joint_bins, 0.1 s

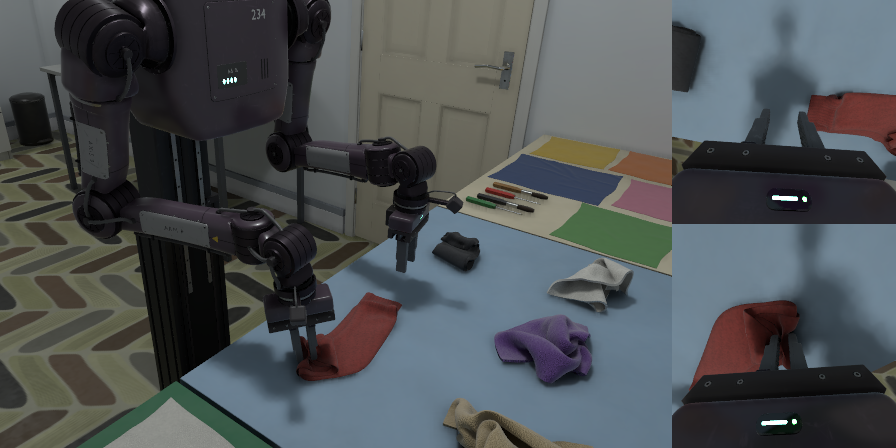R joints -17 1 -20 109 19 -86 41, 365 -112 799, 8 9 -99, -65 -75 -12, 13. L joints -12 1 -7 114 -3 -102 19, 384 186 856, 0 0 -100, 17 -99 0, 40. Torso joints 806. Base. Camera 852 -689 1425, -53 72 -45, 80 60 2

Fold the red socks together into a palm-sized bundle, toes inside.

129 129 127 128 128 128 129 17 128 128 128 128 128 128 128 92 128 128 128 128
